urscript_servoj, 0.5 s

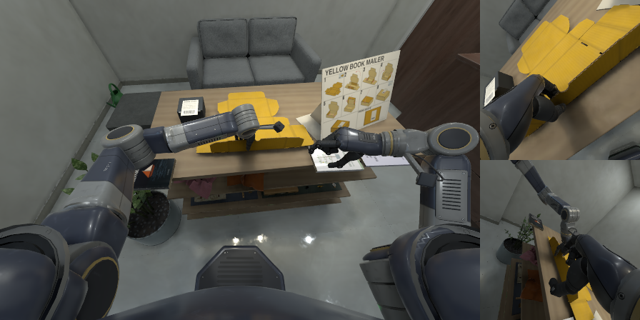R joints 83 50 -57 105 113 -92 -53, 381 -239 171, 14 45 -88, 28 84 47, 42, tips 15 8 117, 15 86 118, 6 44 75, -10 40 66, -22 39 60. L joints 9 75 -85 81 46 -82 70, 533 -35 43, -11 1 -99, -99 4 11, 0, tips 15 -42 122, 21 -55 125, 4 -54 124, -12 -52 121, -27 -54 109. Torso joints 501. Base. Head 0 54. Camera 106 -1 552, 58 0 -82, 0 -100 0
servoj([1.4515, 0.8784, -1.0024, 1.8299, 1.9641, -1.6066, -0.9192]) # right
rq_move(144) # right
set_thumb([0.015, 0.008, 0.117]) # right
set_index([0.015, 0.086, 0.118]) # right
set_middle([0.006, 0.044, 0.075]) # right
set_ring([-0.010, 0.040, 0.066]) # right
set_little([-0.022, 0.039, 0.060]) # right
servoj([0.1576, 1.3106, -1.4797, 1.4165, 0.7991, -1.4233, 1.2213]) # left
rq_move(255) # left
set_thumb([0.015, -0.042, 0.122]) # left
set_index([0.021, -0.055, 0.125]) # left
set_middle([0.004, -0.054, 0.124]) # left
set_ring([-0.012, -0.052, 0.121]) # left
set_little([-0.027, -0.054, 0.109]) # left
set_torso([0.501])
set_base([0.000, 0.000, 0.0000])
set_head([-0.0003, 0.9510])

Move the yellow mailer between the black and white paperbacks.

servoj([1.3816, 0.8725, -1.0461, 1.7550, 1.8355, -1.3820, -0.5309]) # right
rq_move(143) # right
set_thumb([0.015, 0.008, 0.118]) # right
servoj([0.3831, 1.2671, -1.5601, 1.7248, 0.7801, -1.4344, 1.2179]) # left
set_thumb([0.017, -0.069, 0.108]) # left
set_index([0.020, -0.034, 0.114]) # left
set_middle([0.005, -0.048, 0.121]) # left
set_ring([-0.011, -0.048, 0.119]) # left
set_little([-0.028, -0.054, 0.109]) # left
